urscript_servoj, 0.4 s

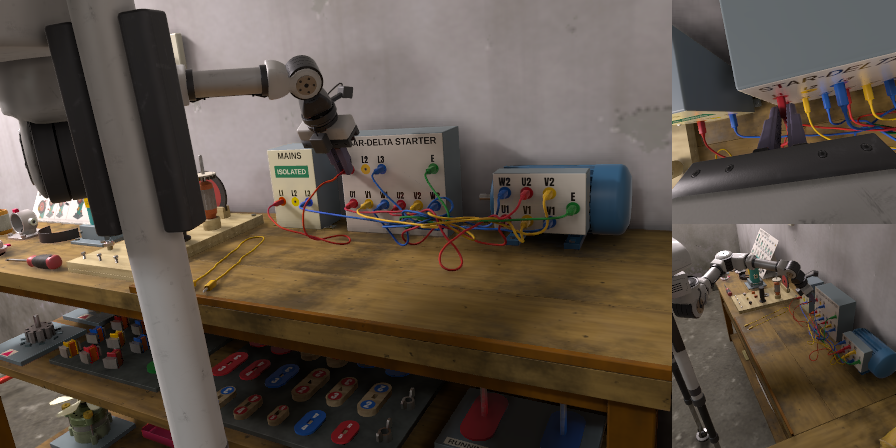R joints -39 100 91 103 105 68 128, 836 -146 150, 49 -14 -86, -29 -96 -1, 10. Torso joints 572. Base. Camera -287 -426 343, 93 26 -26, 24 -97 -11
servoj([-0.6769, 1.7374, 1.5801, 1.8017, 1.8328, 1.1783, 2.2272])
rq_move(233)
set_torso([0.572])
set_base([0.000, 0.000, 0.0000])

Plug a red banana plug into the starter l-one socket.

servoj([-0.6764, 1.7318, 1.5835, 1.8006, 1.8560, 1.1600, 2.2203])
rq_move(200)
set_base([0.000, 0.000, 0.0001])
